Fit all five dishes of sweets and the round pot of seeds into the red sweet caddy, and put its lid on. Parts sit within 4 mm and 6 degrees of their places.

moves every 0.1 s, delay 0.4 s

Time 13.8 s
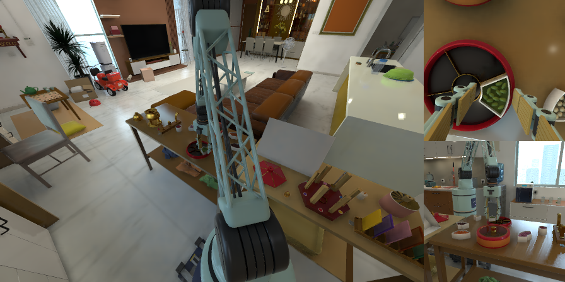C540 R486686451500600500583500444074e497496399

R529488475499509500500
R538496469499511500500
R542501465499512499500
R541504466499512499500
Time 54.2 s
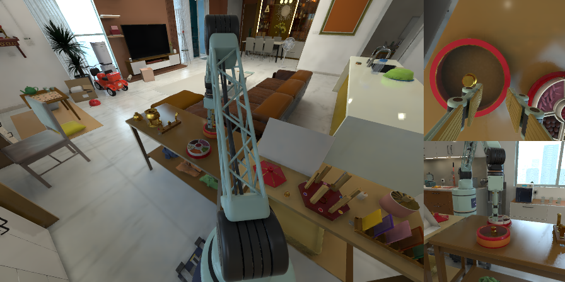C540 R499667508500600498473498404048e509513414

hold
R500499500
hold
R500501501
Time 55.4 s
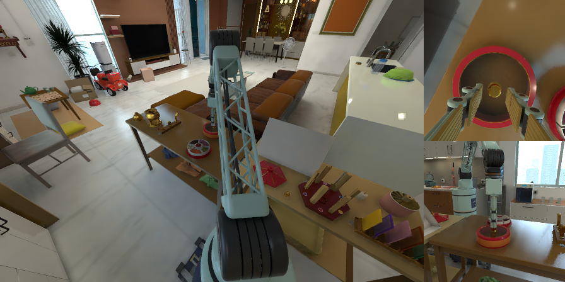C540 R505671519500600500473500404048e512523420

hold
hold
hold
hold
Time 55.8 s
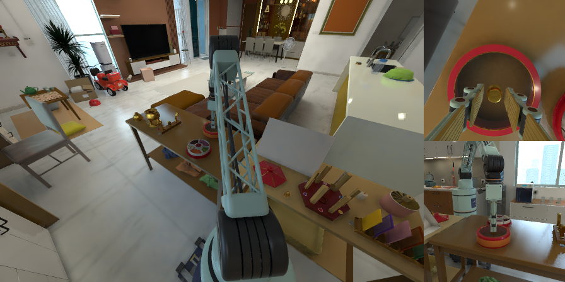C540 R505677519500600499473500404037e512526422

R500496499500500500490
R498491497
R495481491
R491473483
R486468473
R482468465
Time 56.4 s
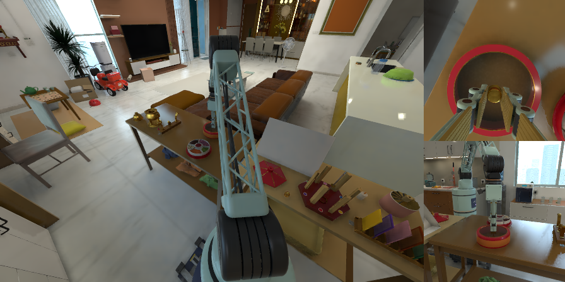C540 R505677519500600500473500404027e512526422

R479474459499500500500
R477481456
R476490454
R475496453
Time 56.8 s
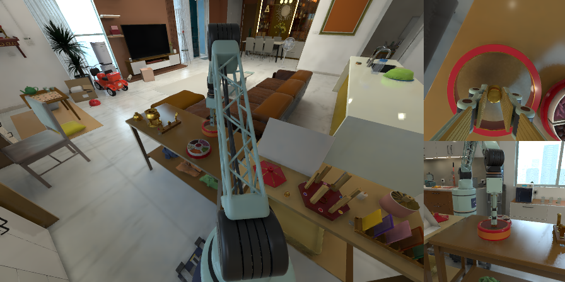C540 R501668512500600501473501404026e510515415

R476499453
R476500453
R476500453
R476502454
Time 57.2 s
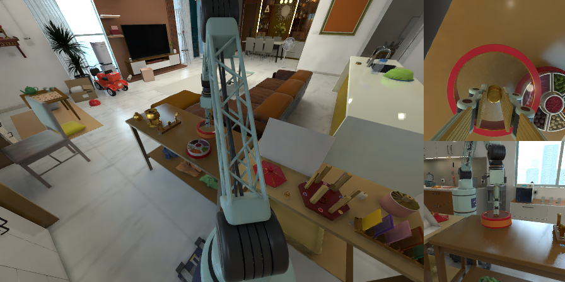C540 R492660495500600502473502404026e505499403

R479503459
R483504467
R488504477
R493502486
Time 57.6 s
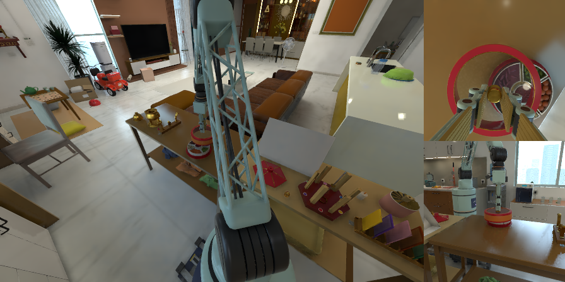C540 R482660475500600502473502404026e499490393

R497501494
hold
hold
hold
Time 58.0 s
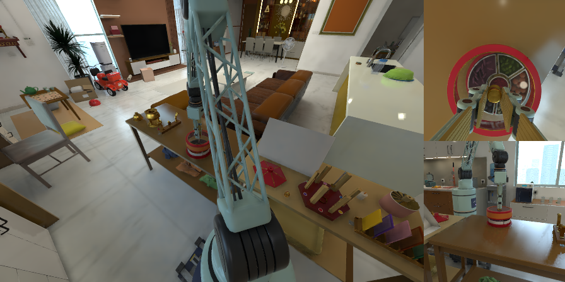C540 R475661460500600501473501404026e494485388

R500502500
R500506500
R499512500
R499517500
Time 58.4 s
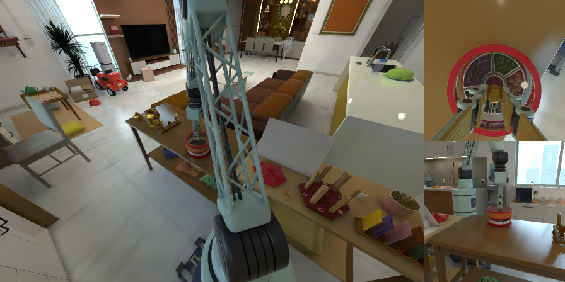C540 R474662459500600500473500404026e493485387

R500520500
R501521500
R500518500
R500516500
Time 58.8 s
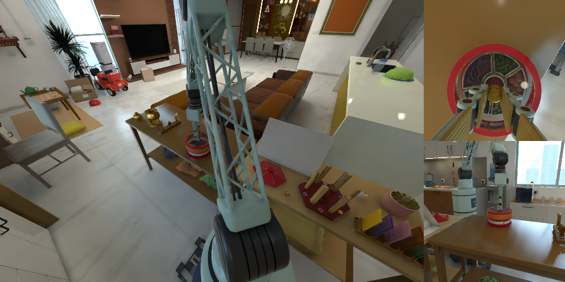C540 R474664459500600500473500404026e493487389

R500510500
R500506500500500500521
R500502499
R500502499
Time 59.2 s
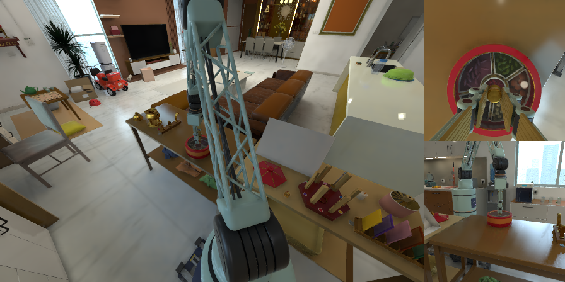C540 R474673459500600500473500404026e492492394

hold
hold
hold
R500494500
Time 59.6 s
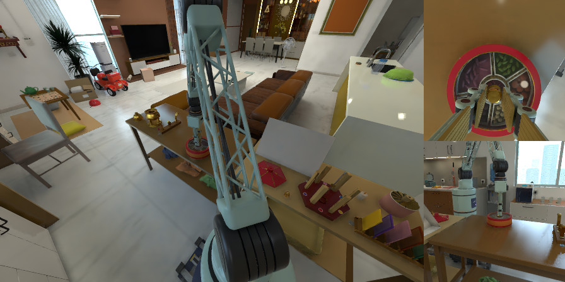C540 R474676459500600500473500404037e491494395

R500487500
R500474500
R500464500
R500458500
R500459501
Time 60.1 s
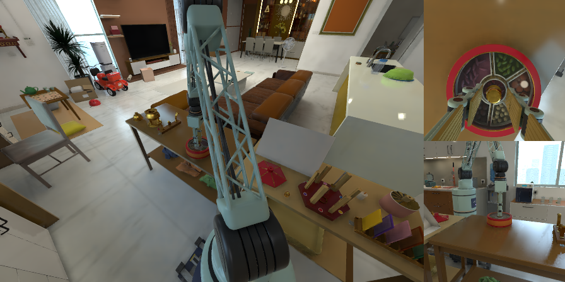C540 R474676459500600500473500404048e491493395

R500469501
R500480500
R500491500
hold
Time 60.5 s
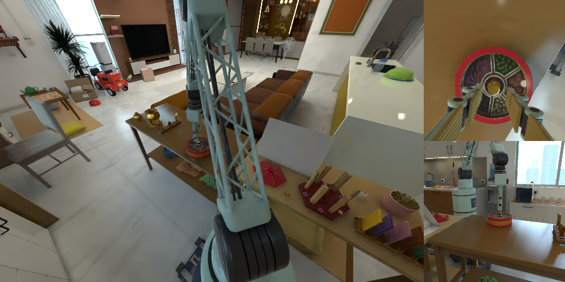C540 R474660459500600500473500404048e494483385

hold
hold
hold
hold
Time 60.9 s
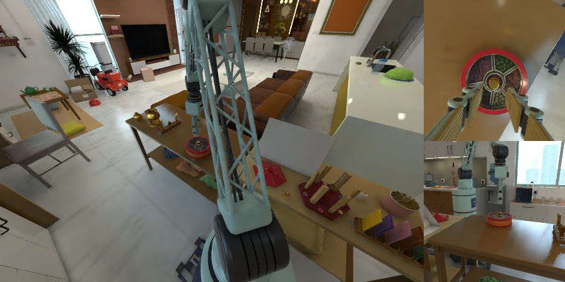C540 R474652459500600500473500404048e495480382

hold
hold
hold
hold
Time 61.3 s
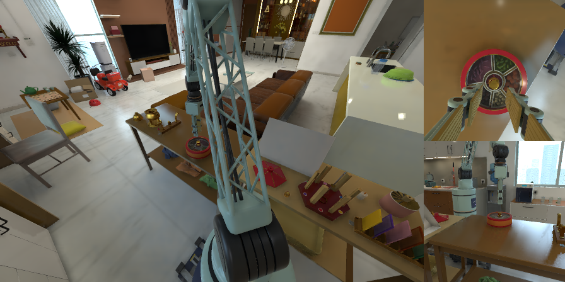C540 R474652459500600500473500404048e495480382

hold
hold
hold
hold
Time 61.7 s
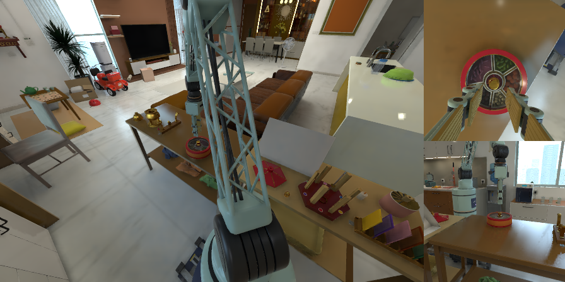C540 R474652459500600500473500404048e495480382

hold
hold
hold
hold
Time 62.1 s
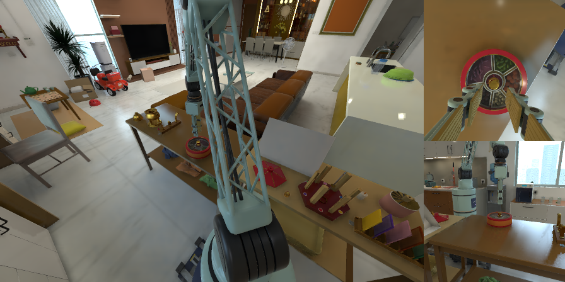C540 R474652459500600500473500404048e495480382

done
